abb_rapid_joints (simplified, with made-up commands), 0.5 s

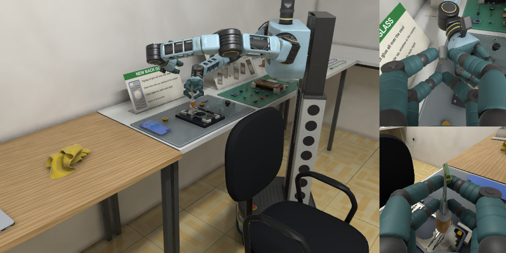R joints 55 18 -78 80 136 -30 7, 469 174 120, 0 98 -17, 100 0 0, 0, tips 18 -4 129, 19 9 129, -19 12 129, -19 -10 129. L joints 107 34 -130 51 1 91 157, 553 172 240, -24 -84 -48, -94 33 -11, 10, tips 18 13 130, 19 -13 130, -19 -6 131, -19 5 131. Torso joints 664. Base. Camera 301 1733 685, 11 -90 -43, -99 -12 0
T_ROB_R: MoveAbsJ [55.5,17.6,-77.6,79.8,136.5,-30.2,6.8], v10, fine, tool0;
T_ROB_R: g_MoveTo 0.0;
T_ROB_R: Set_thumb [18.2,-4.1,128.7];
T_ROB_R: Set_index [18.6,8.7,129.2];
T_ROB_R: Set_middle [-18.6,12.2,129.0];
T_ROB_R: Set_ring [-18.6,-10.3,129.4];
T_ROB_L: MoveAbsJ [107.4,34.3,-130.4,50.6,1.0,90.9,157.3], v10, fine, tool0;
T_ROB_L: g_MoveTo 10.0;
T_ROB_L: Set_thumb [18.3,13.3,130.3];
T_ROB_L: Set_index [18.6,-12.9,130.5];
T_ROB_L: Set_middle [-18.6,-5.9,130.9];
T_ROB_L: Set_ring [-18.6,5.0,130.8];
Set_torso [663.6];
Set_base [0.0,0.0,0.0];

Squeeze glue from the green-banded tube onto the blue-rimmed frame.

T_ROB_R: MoveAbsJ [55.5,16.3,-77.4,78.1,136.5,-30.7,6.5], v20, fine, tool0;
T_ROB_R: Set_thumb [18.1,11.9,119.2];
T_ROB_R: Set_index [18.6,-20.4,109.2];
T_ROB_R: Set_middle [-18.6,-17.8,109.9];
T_ROB_R: Set_ring [-18.6,20.6,108.5];
T_ROB_L: g_MoveTo 0.0;
T_ROB_L: Set_thumb [18.3,5.5,127.2];
T_ROB_L: Set_index [18.6,-0.1,124.8];
T_ROB_L: Set_middle [-18.6,8.7,124.0];
T_ROB_L: Set_ring [-18.6,-10.1,123.2];
Set_base [0.1,0.1,0.0];
